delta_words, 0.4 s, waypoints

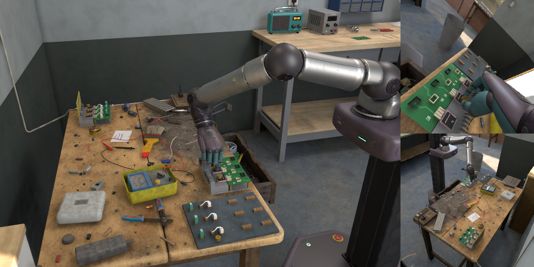R 44 655 1032, 0 100 0, 36 0 -93, 2, tips 14 35 124, 17 59 126, 7 45 70, -10 41 62, -22 41 55. Base. Camera 714, 0 46 89, 100 1 0

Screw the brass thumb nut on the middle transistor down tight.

R right 0 open 8t500494500i501504500m500500500r500500499l500500500 B500500500
